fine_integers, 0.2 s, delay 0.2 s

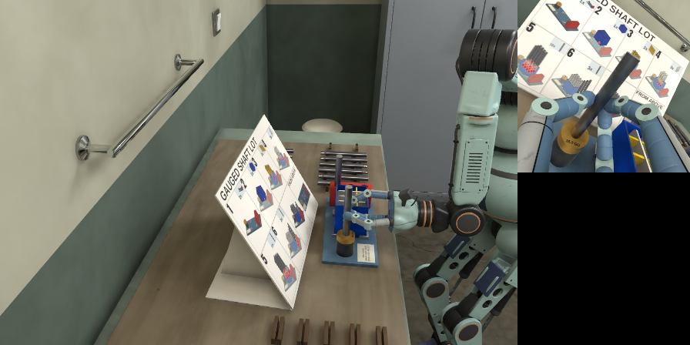R 514 209 136, 94 -34 -2, -33 -94 4, 7, tips 0 -20 146, 4 6 144, -6 5 143. Base. Camera 873 1106 750, -15 -87 -47, -98 18 -3
51364,20930,13592,20470,-3140,19960,748,0,-2013,14613,392,568,14409,-638,515,14253,0,0,0

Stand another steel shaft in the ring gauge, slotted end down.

51409,20904,13290,20526,-3117,19890,1207,0,483,13217,-1795,-1087,12390,1448,-820,12503,19,14,-2
